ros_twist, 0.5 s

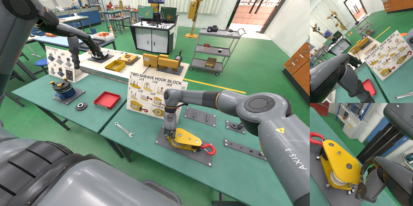R 429 64 871, -1 0 -100, -96 -29 1, 12, tips 18 27 107, 26 66 109, 6 43 74, -13 40 67. L 405 452 1246, 0 0 -100, -100 0 0, 96, tips 17 13 122, 29 -106 123, 6 -107 125, -18 -107 121. Base. Camera 123 33 1437, 62 27 -73, 40 -92 0

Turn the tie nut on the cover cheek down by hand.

right_twist: {linear: {x: 0.000, y: -0.001, z: 0.000}, angular: {x: 0.01, y: 0.00, z: 0.19}}
right_gripper: {position: 0.012}
right_thumb: {thumb_x: 0.000, thumb_y: 0.000, thumb_z: 0.000}
right_index: {index_x: 0.000, index_y: 0.000, index_z: 0.000}
right_middle: {middle_x: 0.000, middle_y: 0.000, middle_z: 0.000}
right_ring: {ring_x: 0.000, ring_y: 0.000, ring_z: 0.000}
left_twist: {linear: {x: 0.000, y: 0.000, z: 0.000}, angular: {x: 0.00, y: 0.00, z: 0.00}}
left_gripper: {position: 0.096}
left_thumb: {thumb_x: 0.000, thumb_y: 0.000, thumb_z: 0.000}
left_index: {index_x: 0.000, index_y: 0.000, index_z: 0.000}
left_middle: {middle_x: 0.000, middle_y: 0.000, middle_z: 0.000}
left_ring: {ring_x: 0.000, ring_y: 0.000, ring_z: 0.000}
cmd_vel: {linear: {x: 0.000, y: 0.000}, angular: {z: 0.000}}
